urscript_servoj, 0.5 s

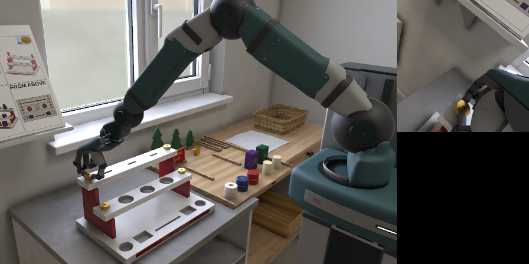R joints 68 49 92 2 13, 326 -599 968, 14 2 -99, 20 -98 1, 9, tips 15 30 106, 18 65 108, 7 45 63. Torso joints 740. Base. Camera 763 198 1439, -70 -63 -35, -68 73 3
servoj([1.1865, 0.8470, 1.6008, 0.0284, 0.2246])
rq_move(230)
set_thumb([0.015, 0.030, 0.106])
set_index([0.018, 0.065, 0.108])
set_middle([0.007, 0.045, 0.063])
set_torso([0.740])
set_base([0.000, 0.000, 0.0000])

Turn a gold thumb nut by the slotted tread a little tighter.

servoj([1.1872, 0.8497, 1.6005, 0.0260, 0.2245])
rq_move(202)
set_thumb([0.016, 0.023, 0.106])
set_index([0.016, 0.071, 0.108])
set_middle([0.007, 0.045, 0.069])
set_base([0.000, 0.000, 0.0006])
